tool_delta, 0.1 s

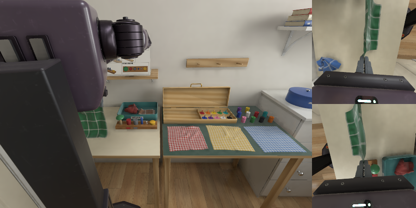R -377 459 840, -13 99 5, 3 -4 100, 2. L -631 464 846, 15 99 4, -3 5 -100, 2. Base. Camera 1482, -1 48 88, 100 2 0

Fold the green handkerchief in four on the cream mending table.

R499504503500500500498 L499496503499499500499 B500500500
